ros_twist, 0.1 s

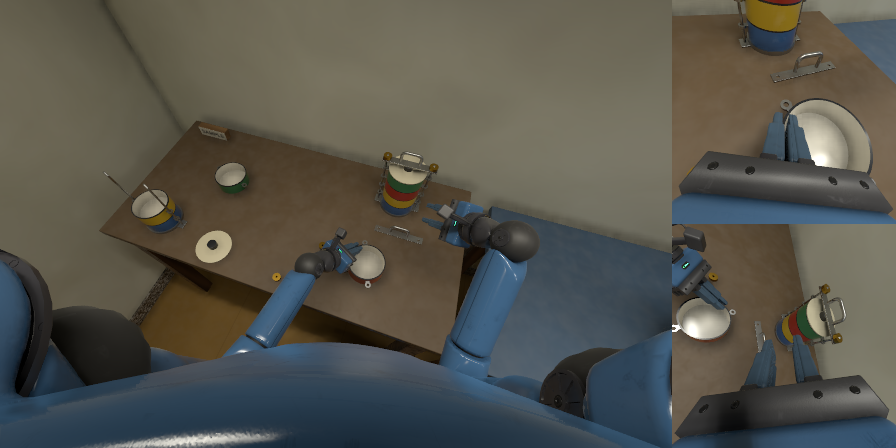R 481 -208 1029, 64 39 -66, 76 -22 61, 26. L 477 -32 804, 56 -57 -60, -71 -70 0, 7. Base. Camera 97 5 1617, 50 4 -87, 7 -100 0

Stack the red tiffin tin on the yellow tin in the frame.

right_twist: {linear: {x: 0.000, y: 0.000, z: 0.000}, angular: {x: 0.00, y: 0.00, z: 0.00}}
right_gripper: {position: 0.026}
left_twist: {linear: {x: 0.006, y: 0.047, z: 0.122}, angular: {x: 0.02, y: -0.01, z: 0.08}}
left_gripper: {position: 0.000}
cmd_vel: {linear: {x: 0.000, y: 0.000}, angular: {z: 0.00}}
